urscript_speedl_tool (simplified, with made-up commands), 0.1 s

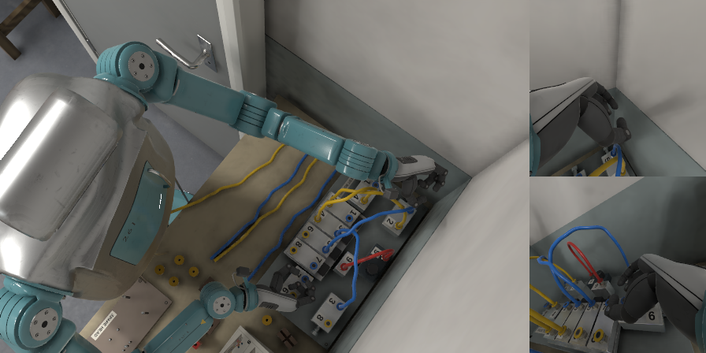R 79 1306 106, 61 43 66, 72 5 -70, 11, tips 17 28 107, 17 66 108, 7 44 74. L 346 1150 260, 46 71 -53, -78 3 -62, 11, tips 17 -28 107, 17 -66 108, 6 -43 75. Base. Camera 1406, -1 97 26, 100 1 0

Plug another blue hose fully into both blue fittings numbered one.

right: speedl(in_tool([0.000, 0.000, 0.000, 0.00, 0.00, 0.00]), a=5)
right: rq_move(225)
right: set_thumb([0.000, 0.000, 0.000])
right: set_index([0.000, 0.000, 0.000])
right: set_middle([0.000, 0.000, 0.000])
left: speedl(in_tool([0.000, 0.000, 0.000, 0.00, 0.00, 0.00]), a=5)
left: rq_move(225)
left: set_thumb([0.000, 0.000, 0.000])
left: set_index([0.000, 0.000, 0.000])
left: set_middle([0.000, 0.000, 0.000])
set_base([-0.039, -0.012, 0.05])
